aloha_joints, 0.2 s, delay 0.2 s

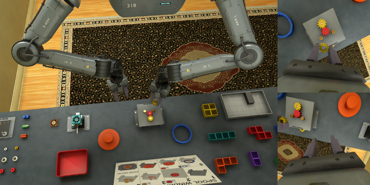R joints 49 49 -99 127 -50 -58 -56, 275 -149 948, 28 11 -95, 38 -93 0, 44. L joints 64 22 -119 111 -42 -49 -54, 305 31 906, 27 -19 -94, -59 -80 0, 32. Torso joints 687. Base. Camera 768 -125 1942, -45 6 -89, 10 99 1
[1.120, 0.391, -2.073, 1.933, -0.729, -0.852, -0.947, 0.34, 0.851, 0.862, -1.735, 2.225, -0.875, -1.004, -0.981, 0.47, 0.687, 0.000, 0.000, 0.000]

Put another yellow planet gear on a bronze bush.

[1.210, 0.393, -2.141, 1.874, -0.596, -0.649, -1.288, 0.00, 0.852, 0.861, -1.734, 2.225, -0.877, -1.004, -0.980, 0.47, 0.687, 0.000, 0.000, 0.000]
